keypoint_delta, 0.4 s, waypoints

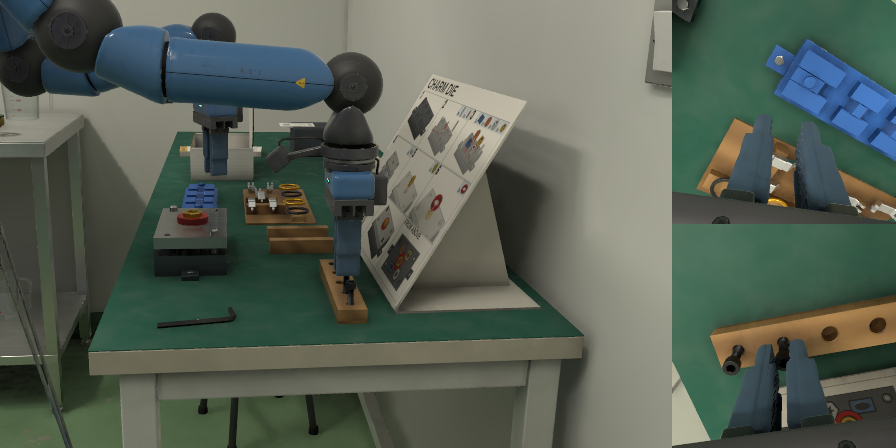R 21 304 944, 0 100 0, -13 0 99, 11. L -204 264 1352, 0 100 1, -46 -1 89, 21. Base. Camera 361, 1 26 97, 100 -2 0

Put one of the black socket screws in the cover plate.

R478441527500501511503501489 L500500500 B500500500
